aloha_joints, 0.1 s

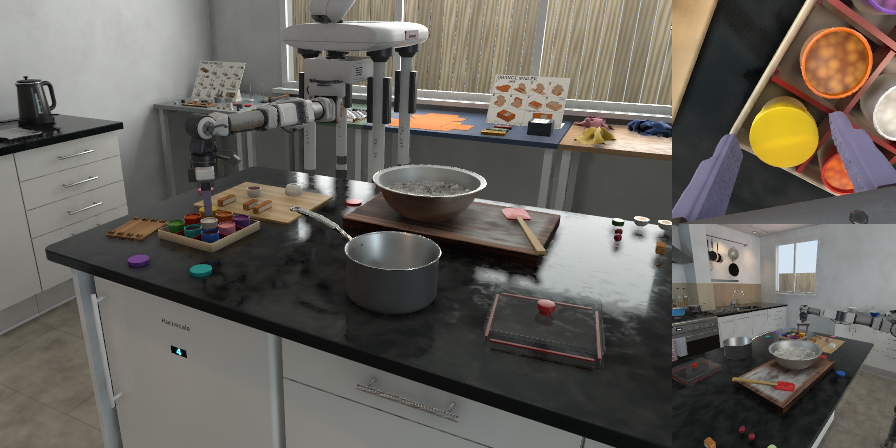R joints -18 97 99 33 78 91 -146, 948 25 47, 0 0 -100, 74 67 0, 66. Torso joints 654. Base. Camera 2058 1049 557, -82 -45 -36, -49 87 0
[-0.317, 1.701, 1.735, 0.571, 1.364, 1.594, -2.556, 0.60, 0.654, 0.000, 0.000, 0.000]

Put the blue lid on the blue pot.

[-0.344, 1.739, 1.722, 0.614, 1.352, 1.623, -2.540, 0.60, 0.654, 0.000, 0.000, 0.000]
